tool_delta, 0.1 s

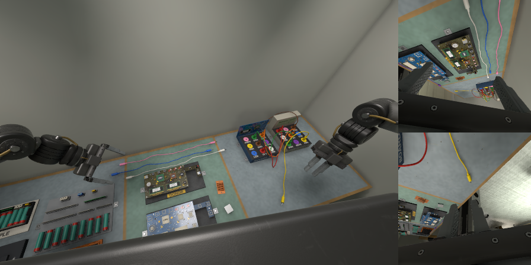R 464 577 239, -40 85 -34, 81 16 -56, 23. L -341 561 249, 57 82 8, 21 -24 95, 110. Base. Head -9 53. Camera 766, 0 80 60, 100 0 0

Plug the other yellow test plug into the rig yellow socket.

R492505572494482516500 L500500500 B500500500
